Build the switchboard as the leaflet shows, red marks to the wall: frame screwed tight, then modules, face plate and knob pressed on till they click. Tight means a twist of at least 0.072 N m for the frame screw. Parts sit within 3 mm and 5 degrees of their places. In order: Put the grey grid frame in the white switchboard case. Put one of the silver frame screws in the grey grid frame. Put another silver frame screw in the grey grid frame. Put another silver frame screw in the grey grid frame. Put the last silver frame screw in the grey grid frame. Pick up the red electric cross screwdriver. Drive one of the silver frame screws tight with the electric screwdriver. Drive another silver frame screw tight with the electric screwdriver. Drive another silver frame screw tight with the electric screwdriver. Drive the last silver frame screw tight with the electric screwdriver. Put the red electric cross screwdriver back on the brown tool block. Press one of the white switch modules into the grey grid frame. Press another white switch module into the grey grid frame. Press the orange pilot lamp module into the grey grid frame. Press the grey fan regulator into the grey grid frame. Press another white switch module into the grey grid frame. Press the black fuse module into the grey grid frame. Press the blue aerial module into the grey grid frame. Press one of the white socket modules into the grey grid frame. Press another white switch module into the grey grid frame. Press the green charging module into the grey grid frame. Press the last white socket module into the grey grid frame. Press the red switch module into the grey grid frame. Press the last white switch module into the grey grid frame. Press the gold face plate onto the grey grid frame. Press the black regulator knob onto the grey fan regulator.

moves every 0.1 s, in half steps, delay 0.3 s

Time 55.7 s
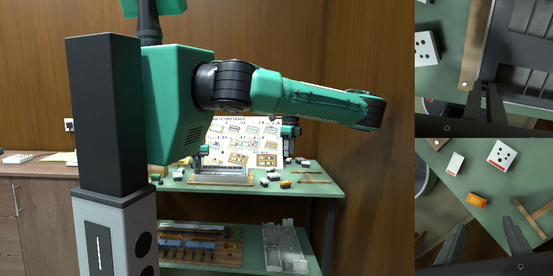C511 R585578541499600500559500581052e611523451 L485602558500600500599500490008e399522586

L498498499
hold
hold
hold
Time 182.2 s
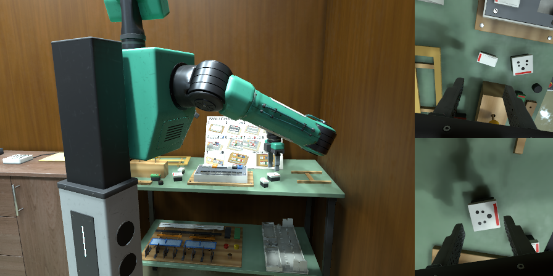C511 R574601564500600500523500403056e586546472 L461578592500600500486500401056e369514600

hold
R500506498
R501524496
R501534496
R499534496e496508501
R498522499
R500510498
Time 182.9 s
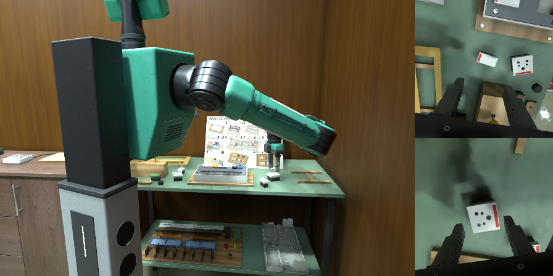C511 R575604564500600500523500403056e585547471 L461578592500600500486500401056e369514600

hold
hold
hold
hold
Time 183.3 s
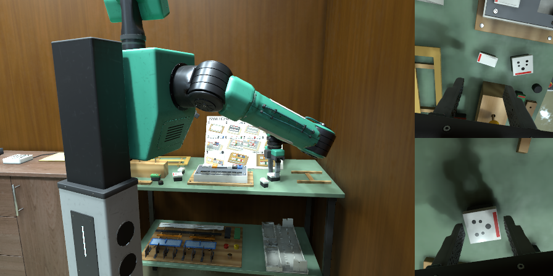C511 R575609564500600500523500403056e585548471 L461578592500600500486500401056e369514600

R498498500
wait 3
R498496500502500500472
hold
R500498498
hold
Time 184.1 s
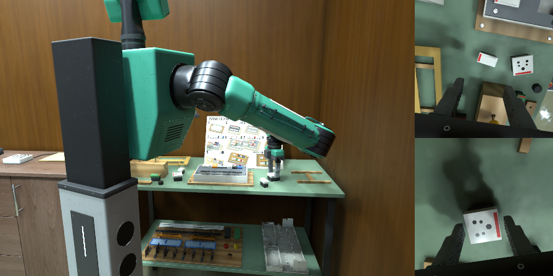C511 R575609564500600500523500403055e585548471 L461578592500600500486500401056e369514600

R500486498
R498464499
R489436498500492500500
R477412497500478500500
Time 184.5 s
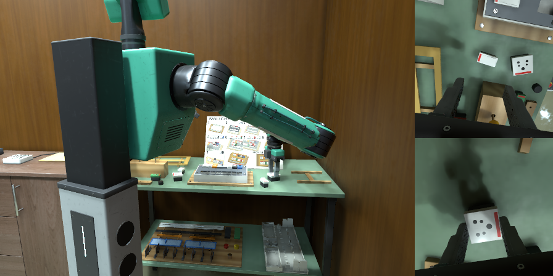C511 R575608564500600500523500403044e585548471 L461578592500600500486500401056e369514600

R458416498500458500500
R440442498498442500500
R427474497498432500500
R425490497500428502500e493492524
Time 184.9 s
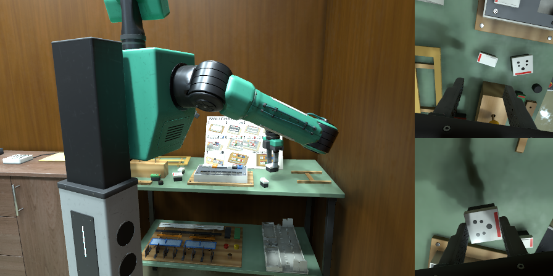C511 R570593564500600501538501408044e587543472 L461578592500600500486500401056e369514600

R425498497500428502500
R425498497500428500500
R425498495500428500500
R427498497500428500500
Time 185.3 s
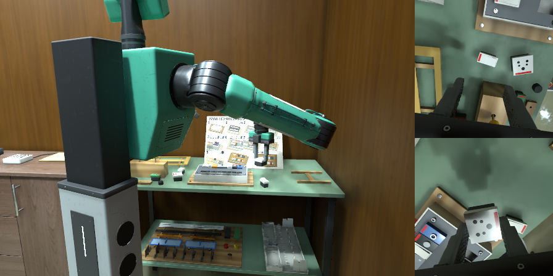C511 R555590564500600500578501438044e586541476 L461578592500600500486500401056e369514600

R425498497500428500500
R427498497500430500500
R427496497500430502500
R427498497499428502500e483494539
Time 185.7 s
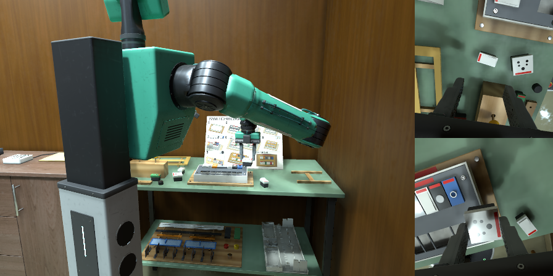C511 R540590564500600500599500486044e584542482 L461578592500600500486500401056e369514600

R425498497500428500500e481492542
R425498497500430500500
R427498495500430500500
R427498495500428500500
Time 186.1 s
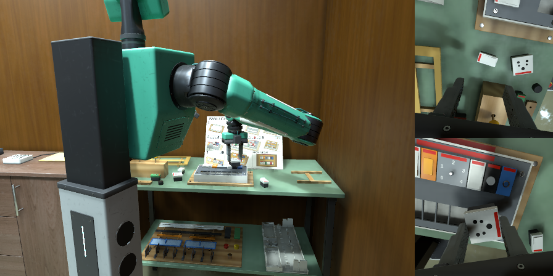C511 R525590564500600500593500537044e580541490 L461578592500600500486500401056e369514600

R427496497500428502500
R427498497500430502500
R429500496500430500500
R433500495500434500500
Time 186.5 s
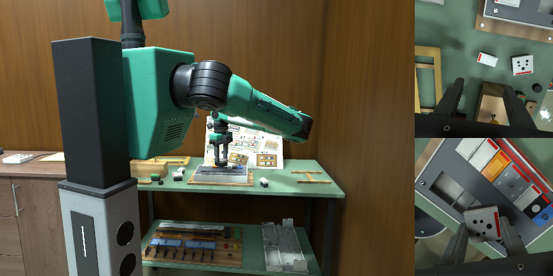C511 R509590564500600500563500578044e575540498 L461578592500600500486500401056e369514600

R448506496500448500500
R467520498500468502500
R485524497500484502500
hold
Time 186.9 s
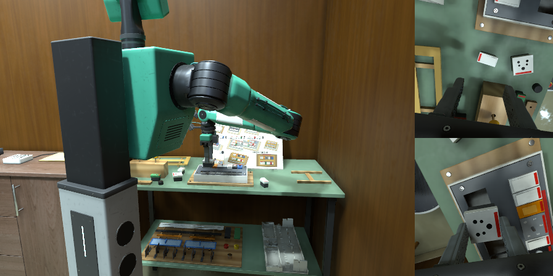C511 R496590563500600499521500598044e569540506 L461578592500600500486500401056e369514600

hold
R501498498
hold
hold
